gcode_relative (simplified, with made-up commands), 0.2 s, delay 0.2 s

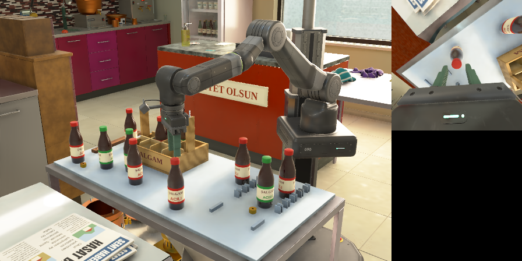R 469 -591 214, 0 0 -100, -95 -30 0, 43. Base. Camera 1703 -574 724, -94 4 -34, 5 100 -2

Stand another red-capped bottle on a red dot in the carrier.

G91 G1 X0.2 Y-0.2 Z-9.0 A-0.4 B-0.2 C0.0 S42.9
